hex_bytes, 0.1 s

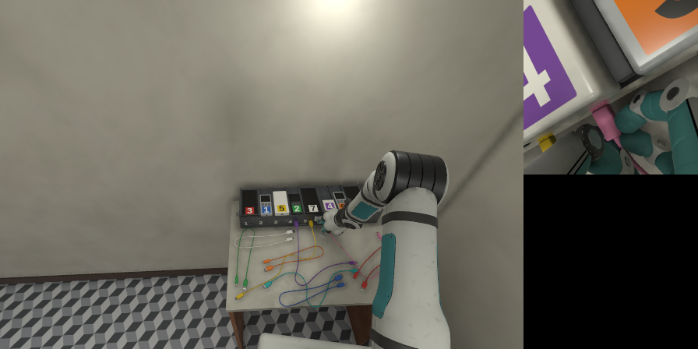R 283 887 624, -14 86 49, 2 49 -87, 24, tips 0 27 100, 15 -1 132, 8 13 132, -10 14 132, -14 -2 132. Base. Camera 922, 0 69 73, 100 0 0

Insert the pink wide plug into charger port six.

800800800800800800F03800800800800800800800800800800800800800800800800800800
